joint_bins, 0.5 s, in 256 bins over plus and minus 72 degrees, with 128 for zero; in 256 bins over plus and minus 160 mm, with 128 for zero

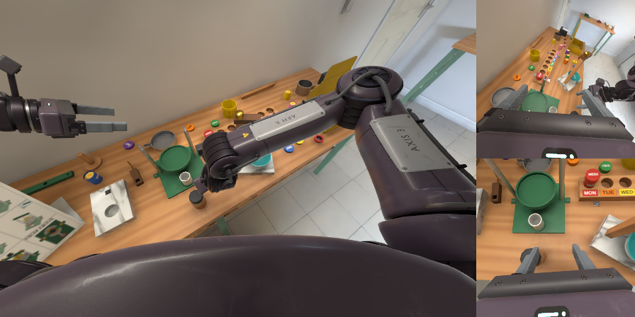R joints 92 8 -105 116 -65 -33 -22, 381 97 139, 41 29 -86, 58 -82 0, 66. L joints -35 74 60 119 -66 31 -99, 449 308 367, 48 -70 -53, -72 -66 22, 110. Torso joints 809. Base. Camera 124 1 656, 54 -2 -84, -4 -100 0

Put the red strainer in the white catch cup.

130 165 118 153 132 118 129 153 128 128 128 128 128 128 128 255 128 128 128 128
